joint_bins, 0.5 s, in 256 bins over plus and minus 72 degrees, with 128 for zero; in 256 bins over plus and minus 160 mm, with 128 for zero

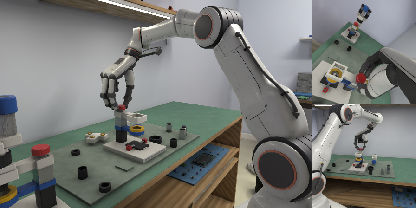R joints 3 32 63 -3 115 -143, 648 96 177, 0 0 -100, -19 98 0, 28, tips 21 42 176, 33 93 178, 9 90 177, -14 57 90, -30 56 81. Torso joints 328. Base. Camera -117 462 359, 80 -56 -21, -57 -82 1

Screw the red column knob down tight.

129 98 170 159 59 207 22 128 130 128 128 126 128 128 126 128 128 129 123 128 130 123 128 128 128 128
